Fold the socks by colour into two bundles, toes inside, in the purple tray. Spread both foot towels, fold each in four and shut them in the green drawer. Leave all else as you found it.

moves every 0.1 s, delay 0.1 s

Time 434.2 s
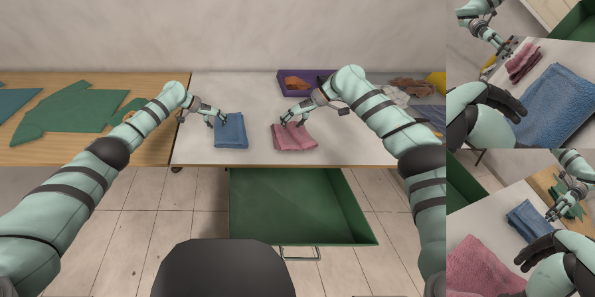C555 R570604357500600500400500503039t513513604i518565605m503565605e608565288 L495614367527596500404527499039t513487604i518435605m503435605e431576303 E500545

L499506499
L499506498
L499506498
L499505498
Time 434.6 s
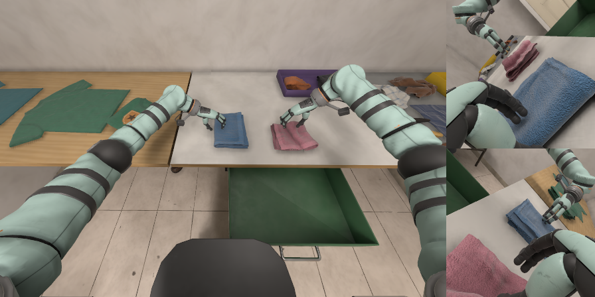C555 R570604357500600500400500503039t513513604i518565605m503565605e608565288 L495618367527596500404527499039t513487604i518435605m503435605e432577302 E500545

L499504498
hold
hold
hold
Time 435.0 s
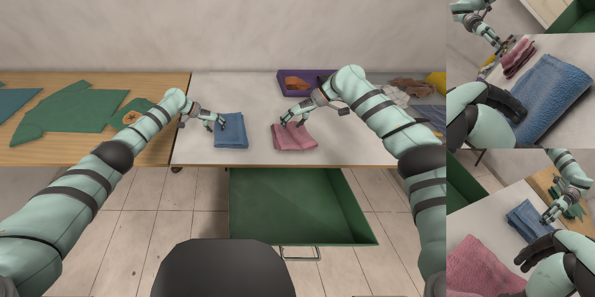C555 R570604357500600500400500503039t513513604i518565605m503565605e608565288 L495620367527596500404527499039t513487604i518435605m503435605e432577302 E500545

hold
L500499499t500499500i500501500m500501500
L501499499500500499500t500495500i500505500m500505500
hold
L501499498t500495500i500505500m500505500
Lt500496500i500505500m500505500
